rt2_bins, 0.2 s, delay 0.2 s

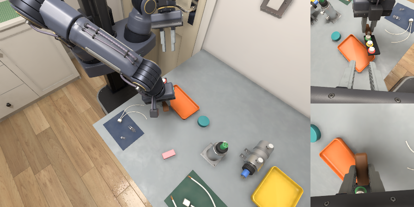R 561 -56 927, 5 34 -94, -55 -78 -31, 21. L 436 53 1065, 54 -29 -79, -72 -65 -25, 24. Camera 800 -296 1476, -41 32 -85, 60 80 1

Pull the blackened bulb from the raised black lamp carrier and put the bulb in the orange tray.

0 120 129 133 145 140 98 255 136 122 129 128 126 103 199
